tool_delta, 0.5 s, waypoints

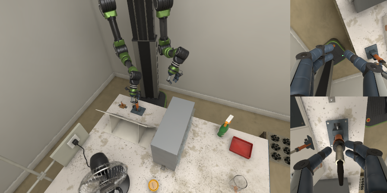R -177 983 843, 1 100 2, 44 -2 90, 29, tips 0 -24 145, 12 22 147, -12 22 146. L 140 833 888, 0 100 0, -83 0 -56, 23, tips 0 20 145, 12 -19 146, -12 -19 146. Base. Camera 1915, -7 74 66, 100 10 0

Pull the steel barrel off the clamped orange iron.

R500498473494500501485t500507500i500490500m500491500 L500500500500500500501t500501500i500500500m500500500 B500500500
